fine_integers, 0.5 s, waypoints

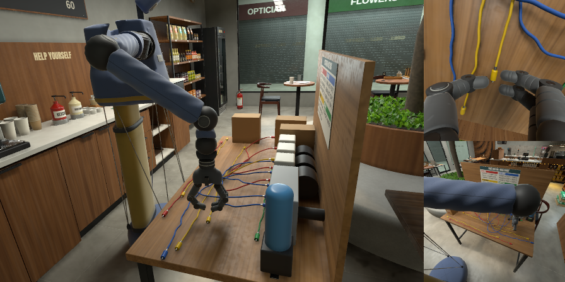R 468 -888 51, -2 -6 -100, 100 0 -2, 19, tips 0 -22 158, 15 20 160, -15 20 160. Base. Camera 543 -1743 637, -5 94 -34, 100 4 -5
46826,-88827,5130,22016,21956,-945,1890,0,-2163,15850,1517,1999,15982,-1517,1956,15999,0,0,0

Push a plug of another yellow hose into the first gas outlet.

46805,-88784,4398,22016,21928,-936,1943,0,-2189,15865,1517,2032,15998,-1517,1989,16015,5,1,3
